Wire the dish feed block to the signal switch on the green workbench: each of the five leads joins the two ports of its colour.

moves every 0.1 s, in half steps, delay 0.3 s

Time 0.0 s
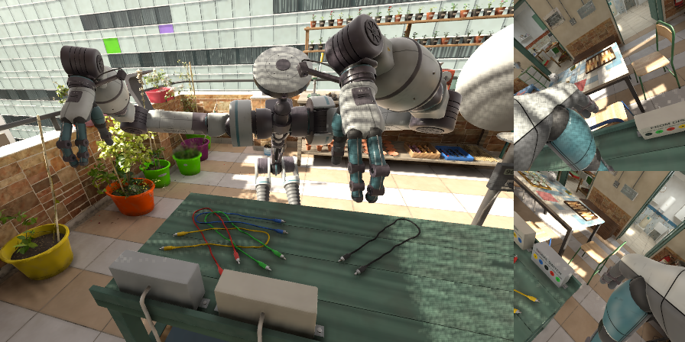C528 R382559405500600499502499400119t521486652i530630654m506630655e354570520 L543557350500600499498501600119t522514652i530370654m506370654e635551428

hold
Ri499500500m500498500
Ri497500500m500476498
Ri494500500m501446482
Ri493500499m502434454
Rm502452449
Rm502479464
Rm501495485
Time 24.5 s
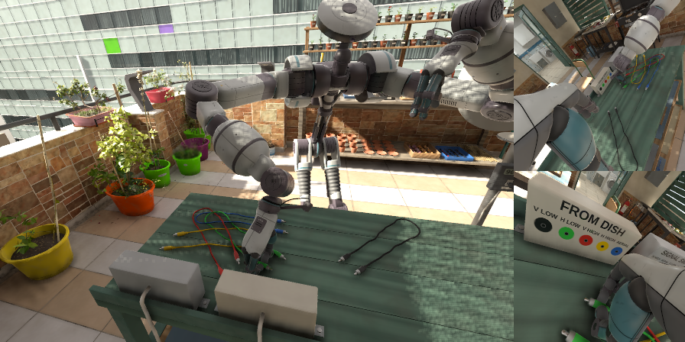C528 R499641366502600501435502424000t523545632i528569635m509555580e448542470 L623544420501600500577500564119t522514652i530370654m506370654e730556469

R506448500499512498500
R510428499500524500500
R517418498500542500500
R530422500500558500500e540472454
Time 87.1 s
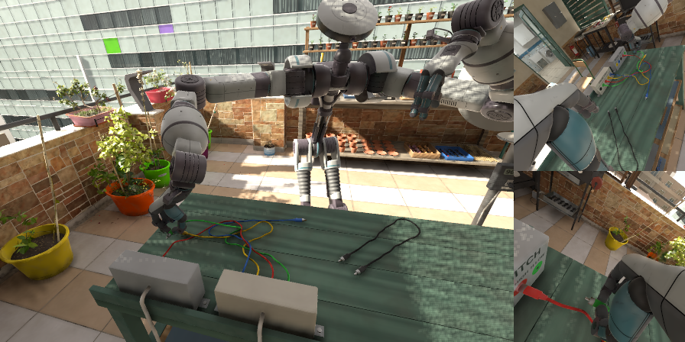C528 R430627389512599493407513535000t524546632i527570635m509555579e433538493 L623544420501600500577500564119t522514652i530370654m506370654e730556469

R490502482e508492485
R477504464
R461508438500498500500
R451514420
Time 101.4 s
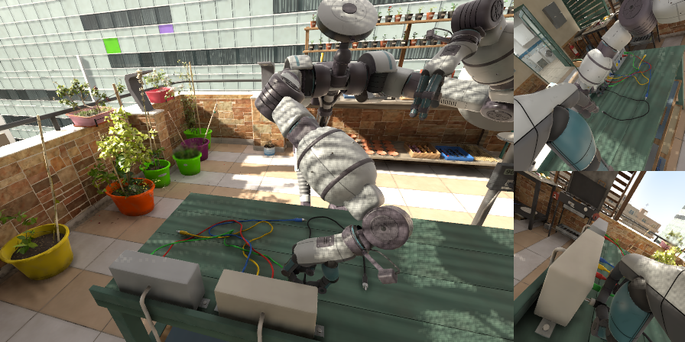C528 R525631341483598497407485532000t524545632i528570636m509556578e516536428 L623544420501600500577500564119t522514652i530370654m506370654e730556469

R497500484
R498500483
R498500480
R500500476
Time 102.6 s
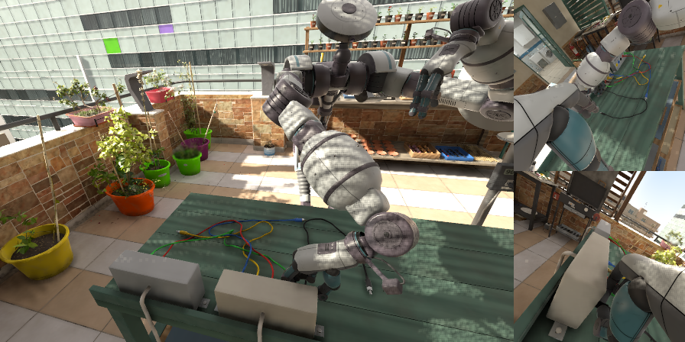C528 R525631336482598496407485533000t521547632i527571636m509556578e522540427 L623544421501600500577500564119t522514652i530370654m506370654e730556469

R501502504
hold
hold
hold
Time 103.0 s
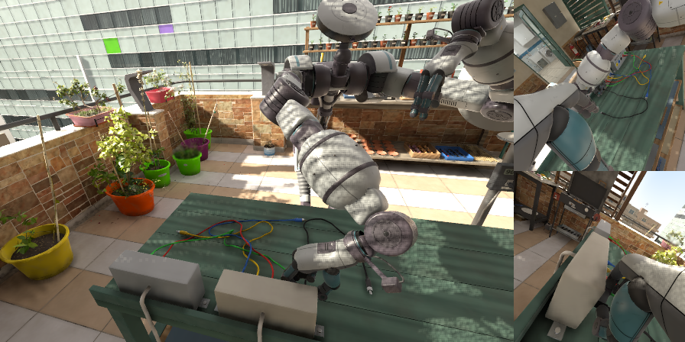C528 R525631337482598496407485533000t522546632i527571636m509556578e519539427 L623544420501600500577500564119t522514652i530370654m506370654e730556469

R501500502t502512494i502487493
R500500500t500500501i500499500
Rt500499500i500501500
R500498500
R500498497t500499499i500501499
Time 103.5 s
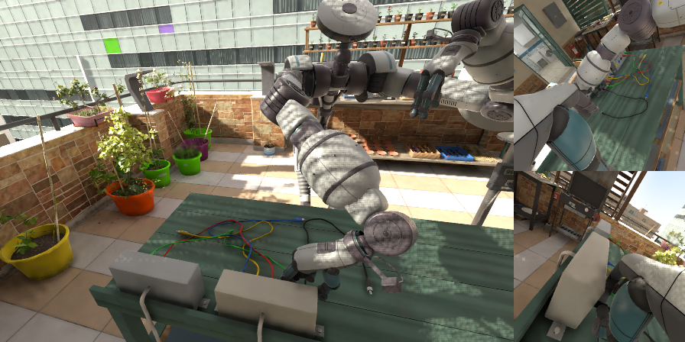C528 R525631337483598497407485533000t523546632i527571636m509556578e520539427 L623544420501600500577500564119t522514652i530370654m506370654e730556469

hold
R499496498t500495500i499505500m500500501
R500492500t501493500i499508499m500499506
R500484503i499506500m500499507
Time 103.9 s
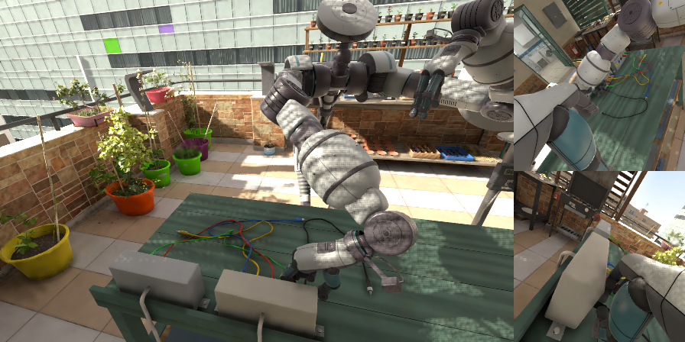C528 R525630337483598497407485532000t522544633i527573636m509556578e520539427 L623544420501600500577500564119t522514652i530370654m506370654e730556469

R502474506t501497501m500500507
R504452510t501499501m499500507
R509430513i500499500m499500507
R521406521502498496500e474428512
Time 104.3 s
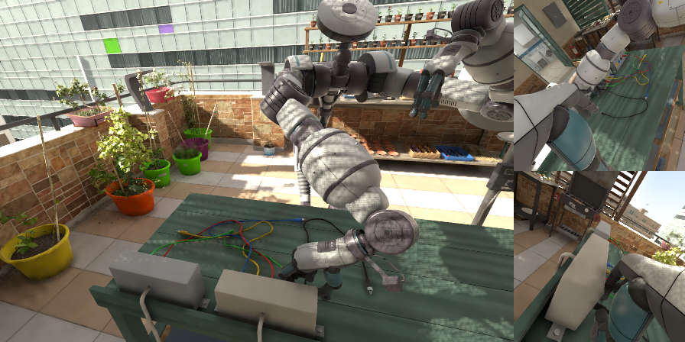C528 R525629337483598497407484532008t523538632i526579635m509555583e519538427 L623544420501600500577500564119t522514652i530370654m506370654e730556469

R539394527502496493500m500500503e478420514
R565400531502496490500e489424515
R590420533502496490500
R613454531504494489500
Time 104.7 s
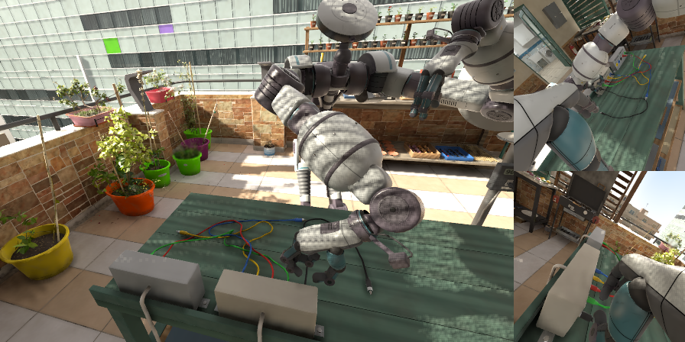C528 R528613340484599496406486531009t524537633i526579636m508555592e514524429 L623544420501600500577500564119t522514652i530370654m506370654e730556469

R624484529504494489500
R624522526504494489500
R615550524504494489500
R595578520504494489500
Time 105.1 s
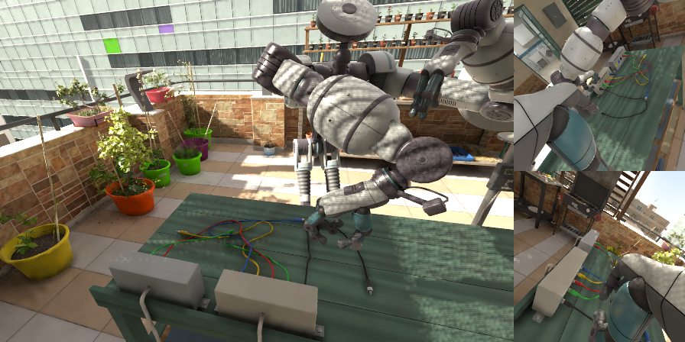C528 R543599346490599496404491528009t524537633i526579636m508555593e515516431 L623544420501600500577500564119t522514652i530370654m506370654e730556469

R573594516504494489500
R545596511
R525582507500498494500
R512558505e510528496
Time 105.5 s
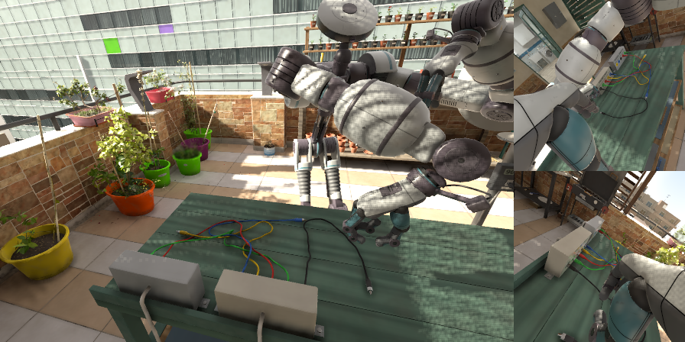C528 R568610351498600498403498523009t524537633i526579636m508555593e527524427 L623544420501600500577500564119t522514652i530370654m506370654e730556468

R508536503e507514499
R504516502
hold
hold
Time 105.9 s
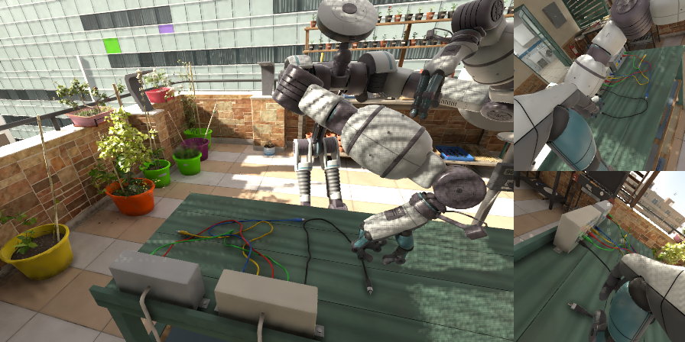C528 R574625353501600499402501522009t524537633i526579636m508555593e530531426 L623544420501600500577499564119t522514652i530370654m506370654e730556469

hold
hold
R493512495
R486526491500498500500
R480550486502498499500
